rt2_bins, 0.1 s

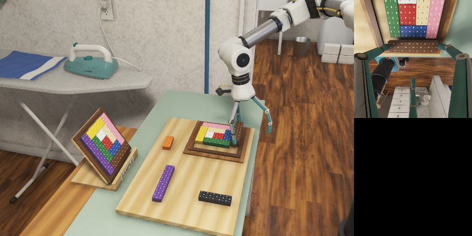R 311 -386 76, -19 3 -98, -63 -77 9, 144, tips 0 -79 200, 71 40 199, -65 37 201. Base. Camera 421 666 801, 12 -83 -54, -99 -12 -4

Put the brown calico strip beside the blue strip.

0 127 128 125 128 128 128 68 128 128 128 128 128 128 128 128 128 128 128 128
